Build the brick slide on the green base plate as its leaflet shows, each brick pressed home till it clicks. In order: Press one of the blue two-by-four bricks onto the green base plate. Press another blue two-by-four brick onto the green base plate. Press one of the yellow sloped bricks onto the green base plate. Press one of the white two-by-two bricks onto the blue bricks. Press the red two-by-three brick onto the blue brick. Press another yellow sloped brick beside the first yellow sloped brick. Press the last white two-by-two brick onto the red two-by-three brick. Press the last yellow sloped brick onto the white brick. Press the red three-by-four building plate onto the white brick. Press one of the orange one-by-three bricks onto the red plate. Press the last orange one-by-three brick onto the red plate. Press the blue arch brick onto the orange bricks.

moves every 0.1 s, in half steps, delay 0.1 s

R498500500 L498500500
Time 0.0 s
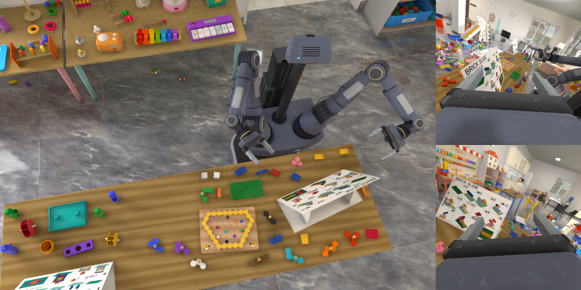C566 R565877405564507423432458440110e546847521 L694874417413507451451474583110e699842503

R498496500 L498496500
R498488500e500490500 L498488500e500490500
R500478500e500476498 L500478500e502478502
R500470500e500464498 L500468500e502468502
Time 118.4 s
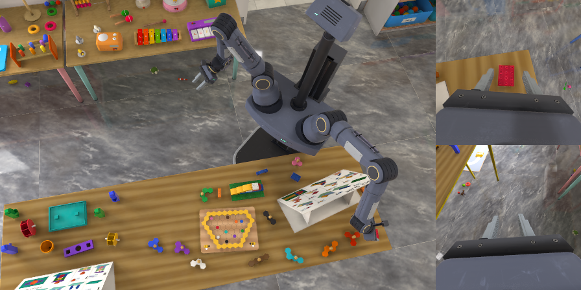C566 R480912526434568468457500590042e514796525 L708942331564577497494501400064e672828372

L500502502
hold
hold
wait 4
L507516505
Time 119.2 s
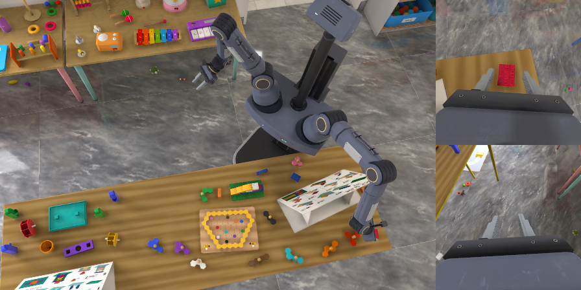C566 R480912526434568468457500590042e514796525 L708943331564577498496501400064e672830371

L512532506500498500500
L513540505
L511540502
L509530502498500500500
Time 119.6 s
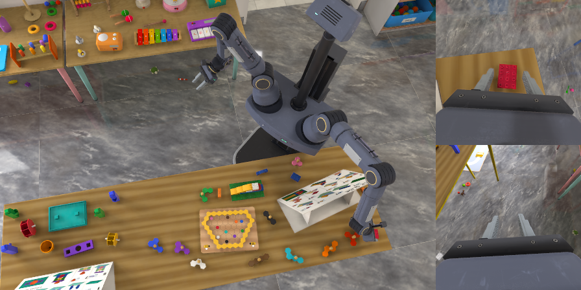C566 R480912526434568468457500590042e514796525 L710949332564577499497501400064e673835369

L505520503
L502508502
hold
hold
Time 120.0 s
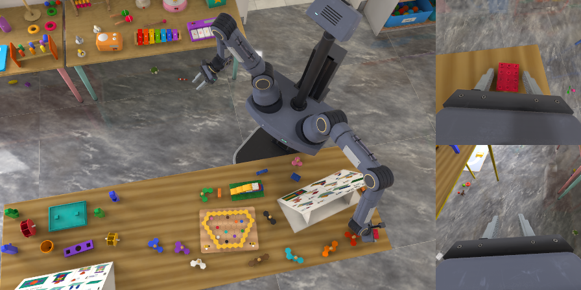C566 R480912526434568468457500590042e514796525 L711954332564577498497500400064e673839368

L500498502500500500460
L500498502500500500460
L500498502500500500460
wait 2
L500498502500500500460
L500498502500500500490
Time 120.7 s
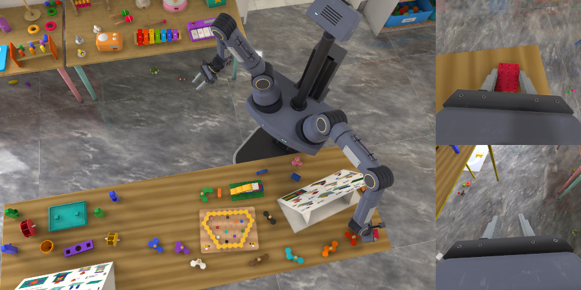C566 R480912526434568468457500590042e514796525 L711954332564577498497500400047e673839368

L500500502500500500490
L500500502500500500490
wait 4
L500478502
L500454502
L493430504500504500500
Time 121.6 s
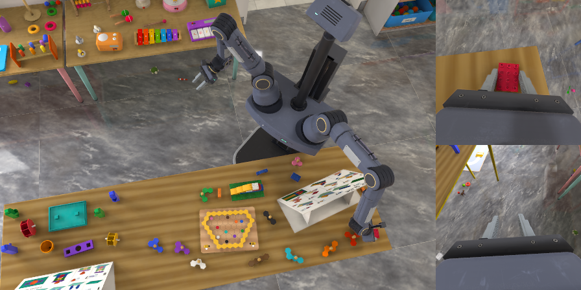C566 R480912526434568469457500590042e514796525 L711951332564577498497500400047e673838369

L481416508500510500500
L466408514500514500500
L453408519500516500500
L444408523500518500500
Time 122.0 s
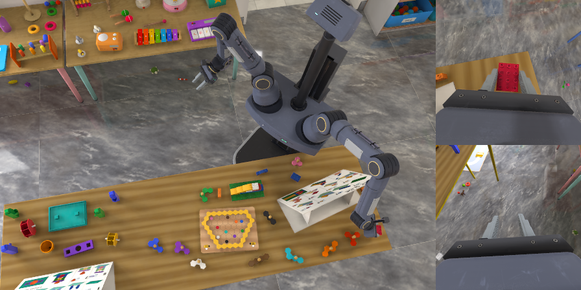C566 R480912526434568469457500590042e514796525 L706933334564577493489500401047e671822375

L440410524500518500500
L440416524500516500500
L438416526500516500500
L436416527500518500500
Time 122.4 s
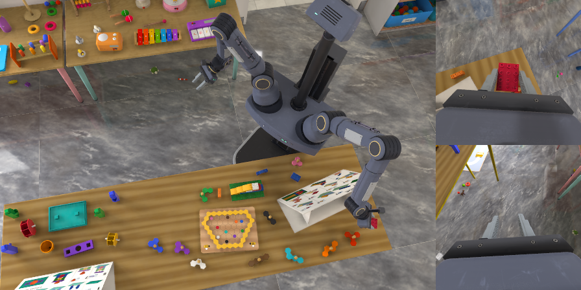C566 R480912526434568469457500590042e514796525 L692914339562577484475500403047e667804387

L438416526500518500500
L436416525500518500500
L438418524502516500500
L438416524502516500500
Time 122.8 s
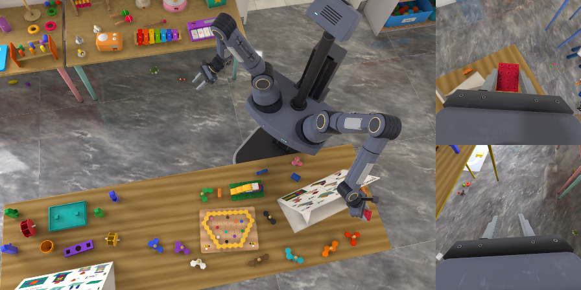C566 R480912526434568469457500590042e514796525 L678895345560576475462500408047e664791402

L436414527500518502500
L438416526500518502500
L438416524500518500500
L436416525500518500500
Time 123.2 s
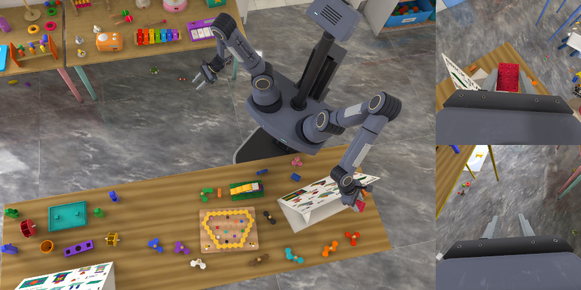C566 R480912526434568469457500590042e514796525 L663876350555577467449500414047e664783419

L436420525500516500500
L430422526500518500500
L427430529500518500500
L417446533500518500500
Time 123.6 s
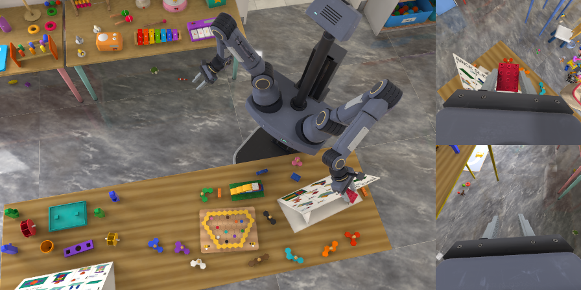C566 R480912526434568468457500590042e514796525 L648858356550576460438500422047e666781432

L410468535502516500500
L406496536502518500500
L406524536500518500500
L413548534500518502500
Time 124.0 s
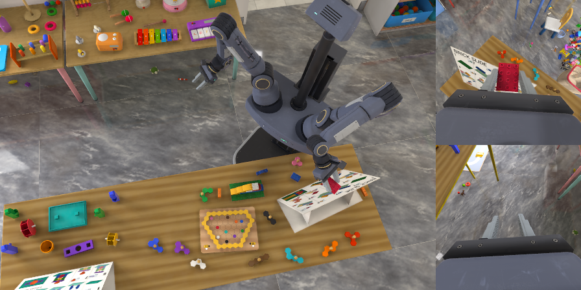C566 R480912526434568468457500590042e514796525 L628854364545576453428500431047e666782429

L421566532500518502500
L427574529500518502500e450520417
L431578528500518500500
L433580528500518500500
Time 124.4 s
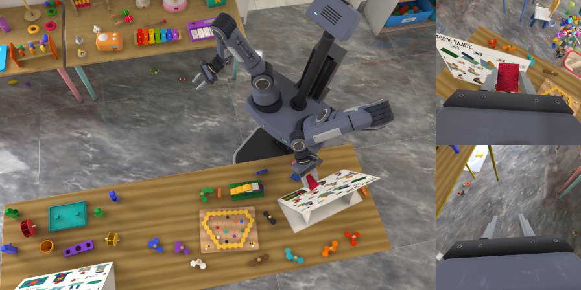C566 R480912526434568468457500590042e514796525 L610868371538576448419500442047e657784413

L433578528500518502500
L433578528500518502500
L433578528500518500500
L433578528500518500500
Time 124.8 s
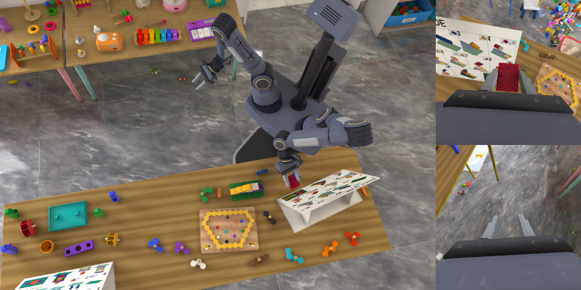C566 R480912526434568468457500590042e514796525 L594886377530576443412500453047e639792395

L431580530500518502500
L431578530500518502500e403564469
L433576530500518500500
L433576528500520500500
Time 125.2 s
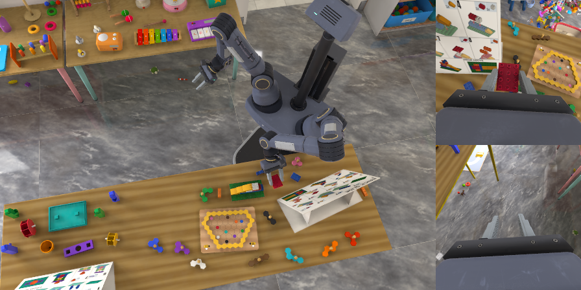C566 R480912526434568468457500590042e514796525 L578904384522576439406500466047e616805387

L433576528500520502500
L433582528500518502500
L438582526500518502500
L457572518500514502500e446564506
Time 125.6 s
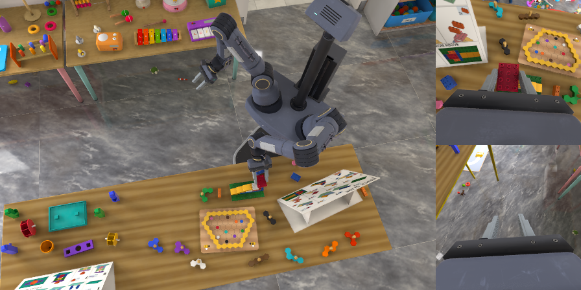C566 R479912526434568468457500590042e515796525 L563922390514576437402500479047e596820387

L474560512502510500500e463554500
L489542505
L498524502500502502500
L504510501
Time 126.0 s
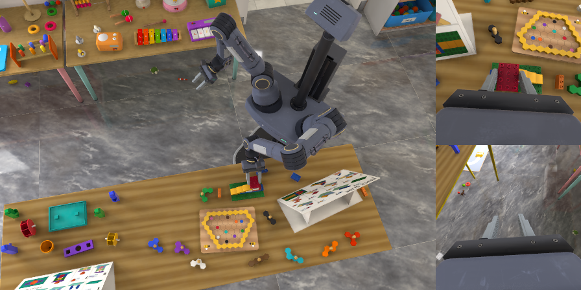C566 R480912526434568468457500590042e514796525 L557934392510577436401501485047e586832388

hold
hold
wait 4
L503504487
L504508474
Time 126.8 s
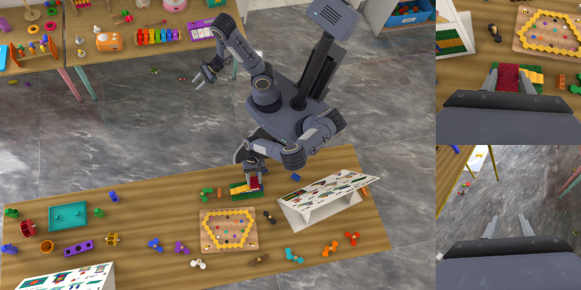C566 R479912526434568468457500590042e514796525 L558935392509577436401500485047e586832388

L504508481
L503506495
L502506502
L502506502
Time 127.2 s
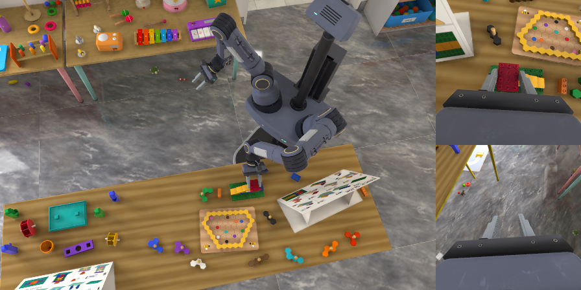C566 R480912526434568468457500590042e514796525 L558936388509577437401500485047e587833386

L502504500
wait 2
L502498500
L502496500
hold
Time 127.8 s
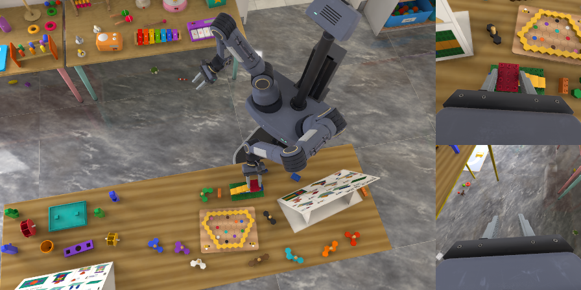C566 R479912526434568468457500590042e514796525 L558937389509577436401500485047e587834386

L504496499
L504500499
L502504500
hold
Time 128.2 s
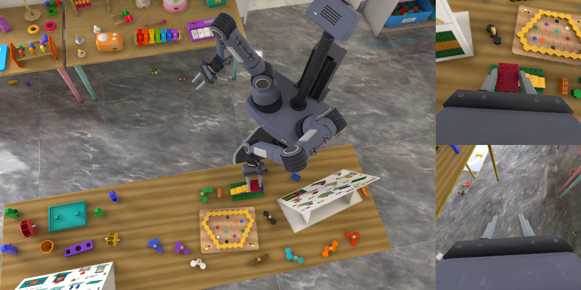C566 R479912526434568468457500590042e514796525 L558937388509577437401500485047e587834386

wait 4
L502504500
L502508502
L502510502
L502514502
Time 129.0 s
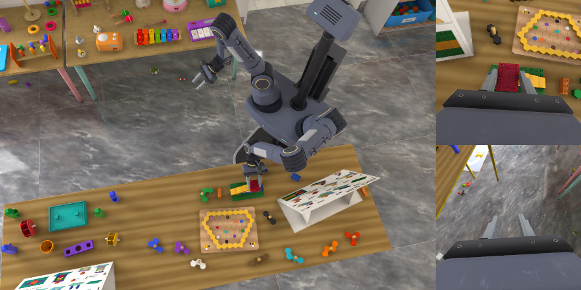C566 R480912526434568468457500590042e514796525 L558937388510576436401500485047e586834386

L502516502504500501500
L502518502
L502520502
L502518502
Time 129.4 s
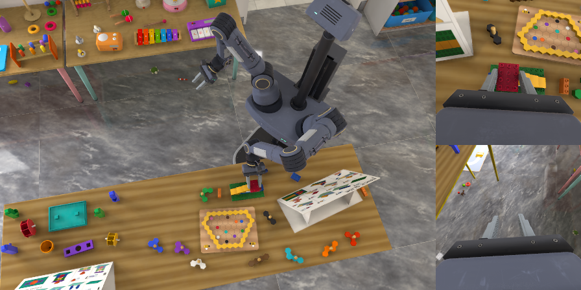C566 R480912526434568468457500590042e514796525 L558938388509576436401500485047e586835386

hold
hold
L502508502502500500500
L502500500500500500511
hold
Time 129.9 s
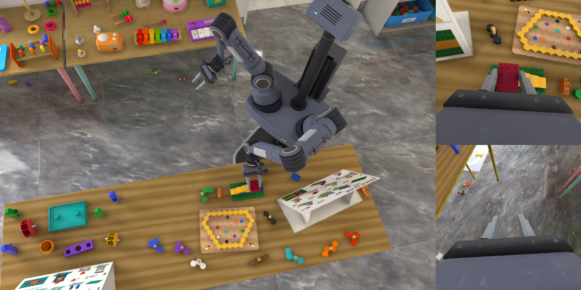C566 R480912526434568468457500590042e514796525 L558938388510576436401500485047e586835387

L502498500
hold
hold
hold
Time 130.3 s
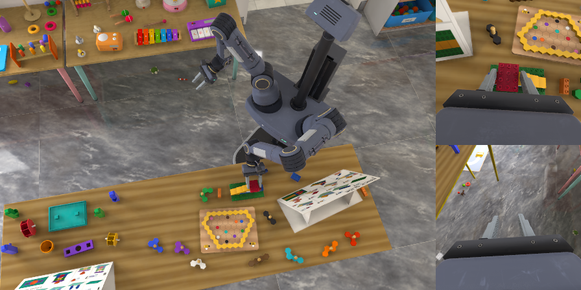C566 R479912526434568468457500590042e514796525 L558938388510576436401500485058e586835387

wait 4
L502502500
hold
hold
L504498501
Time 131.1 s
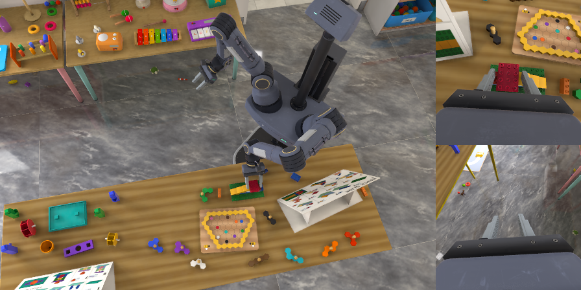C566 R479912526434568468457500590042e514796525 L558938388510576436401500485058e586835387

hold
L502496500
L502480500
L498464500
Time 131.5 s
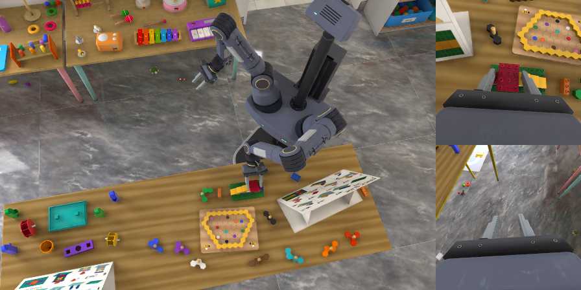C566 R479912526434568468457500590042e514796525 L558938388510576436401500485058e586835387

L482454500498502500500
L461458499496504499474
L432482497494506499500
L415512497494508499500
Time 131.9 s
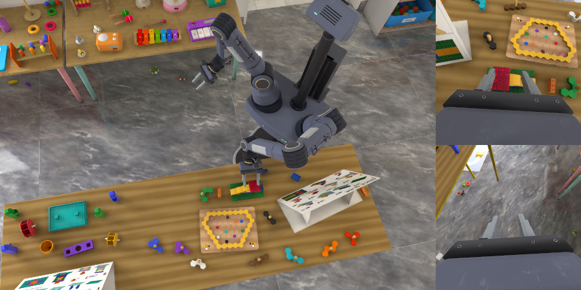C566 R480912526434568468457500590042e514796525 L551929388508575434401500487058e587829389

L411528496492510500500
L411532496492510500500
L411534498492510502500
L413536497492510502500
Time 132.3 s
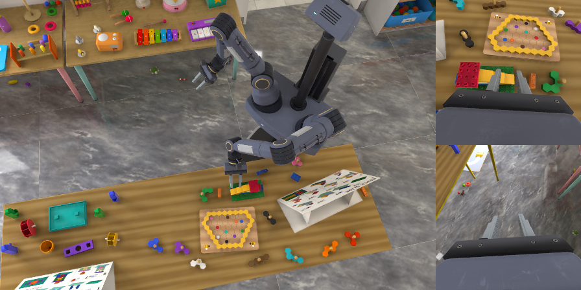C566 R479912526434568468457500590042e514796525 L531935387505571429400501494032e577838396

L426530499492508502500
L442524499494506501500
L463514498496506501500
L479508499
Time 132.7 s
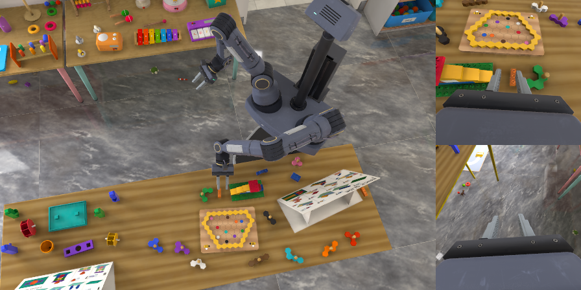C566 R479912526434568468457500590042e514796525 L516942387502567426400501498032e569849404

L492502500
hold
L502500500
hold
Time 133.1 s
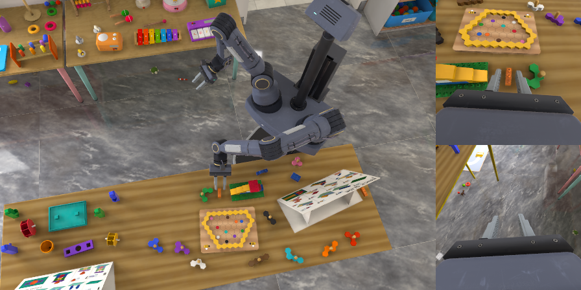C566 R480912526434568468457500590042e514796525 L514942387500567425400500500032e567851406

hold
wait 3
L501512494
L499528486
L499538486
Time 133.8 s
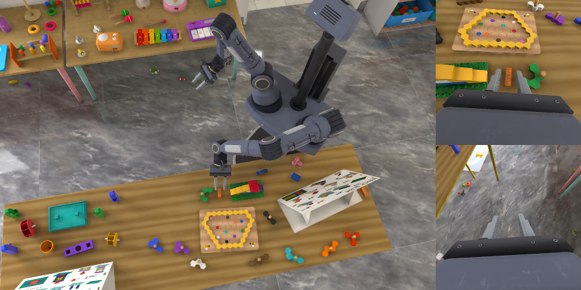C566 R479912526434568468457500590042e514796525 L514944386500567425400500500032e567852406

L500538490
L502528491500500502500
L503518495
hold
